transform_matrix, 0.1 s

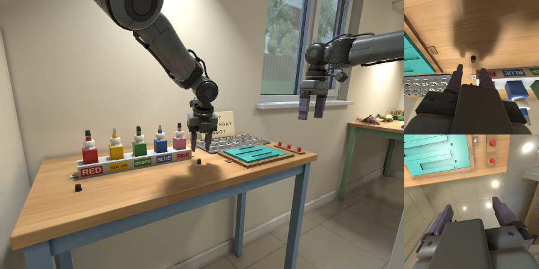R 219 -250 180, 0 0 -100, 0 -100 0, 94. L 415 98 66, 25 -10 -96, 37 93 0, 40. Base. Camera -165 485 269, 81 -55 -22, -56 -83 2
right matrix: 1.000 0.000 0.000 0.219 0.000 -1.000 0.000 -0.250 0.000 0.000 -1.000 0.180; gripper: 0.094
left matrix: -0.895 0.368 0.252 0.415 0.353 0.930 -0.103 0.098 -0.272 -0.004 -0.962 0.066; gripper: 0.040
base: 0.000 0.000 0.000

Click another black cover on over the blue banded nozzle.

left matrix: -0.911 0.305 0.278 0.417 0.292 0.952 -0.088 0.099 -0.292 0.001 -0.957 0.051
